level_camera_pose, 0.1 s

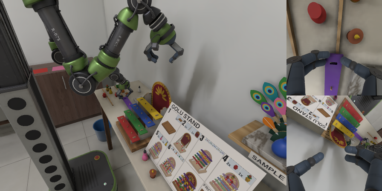R 81 195 597, 11 94 32, -94 0 34, 46, tips 0 -32 129, 12 31 130, -12 31 130. L -155 640 1048, -5 100 4, 90 2 43, 28, tips 0 23 129, 12 -18 129, -12 -26 131. Base. Camera 666, 0 51 86, 100 1 0
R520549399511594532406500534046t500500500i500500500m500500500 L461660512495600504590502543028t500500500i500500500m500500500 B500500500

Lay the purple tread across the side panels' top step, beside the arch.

R520549399511594532406500534047 L461651512495600504590502543013t500494498m500510496
